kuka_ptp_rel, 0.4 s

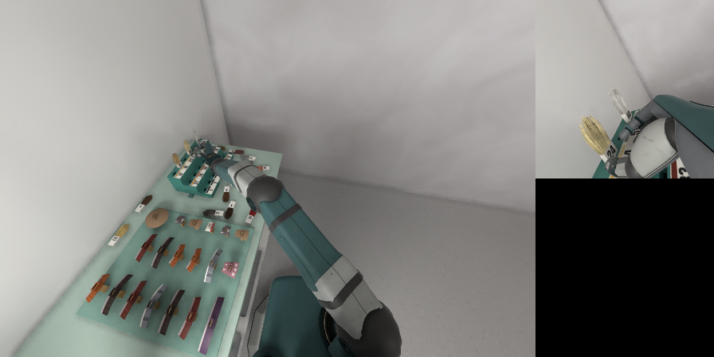R joints -51 69 54 -19 78, 586 701 125, 1 95 -31, 100 -1 1, 18, tips 15 24 124, 15 70 125, 7 44 73. Torso joints 478. Base. Head 13 50. Camera 15 191 715, 63 15 -77, 23 -97 0

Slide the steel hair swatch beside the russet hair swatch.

PTP_REL {A1 0.37, A2 -1.66, A3 3.04, A4 -1.42, A5 0.00}
GRIP(18.1)
